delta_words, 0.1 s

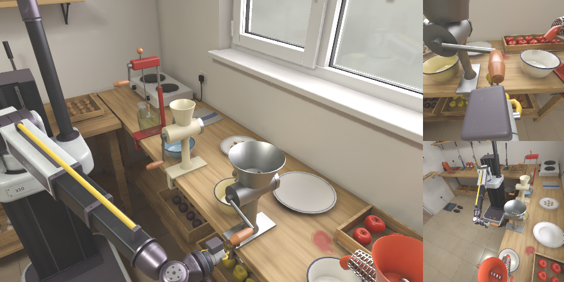R 65 645 528, 83 0 56, 55 -19 -81, 40. Camera 1669, 0 53 85, 100 1 0

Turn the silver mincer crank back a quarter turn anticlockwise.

R right 2 up 12 near 3 tipaway 0
